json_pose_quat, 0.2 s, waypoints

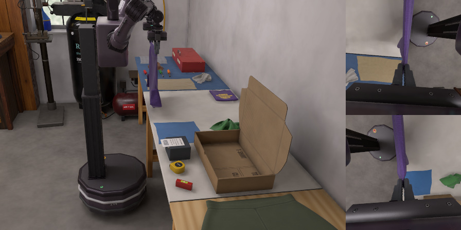R 304 -158 426, -1 0 -100, 100 -1 -1, 4. L 306 144 426, 0 0 -100, -100 1 0, 4. Base. Camera 45 -2005 902, 18 88 -43, 98 -18 4
{"right": {"position": [0.304, -0.158, 0.426], "rotation": [0.001, -0.710, -0.704, 0.003], "gripper": 0.004}, "left": {"position": [0.306, 0.144, 0.426], "rotation": [0.002, 0.704, -0.711, 0.000], "gripper": 0.004}, "base": [0.000, 0.000, 0.000]}

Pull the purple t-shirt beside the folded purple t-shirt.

{"right": {"position": [0.310, -0.158, 0.417], "gripper": 0.002}, "left": {"position": [0.310, 0.144, 0.417], "rotation": [0.002, 0.703, -0.711, 0.000], "gripper": 0.002}}
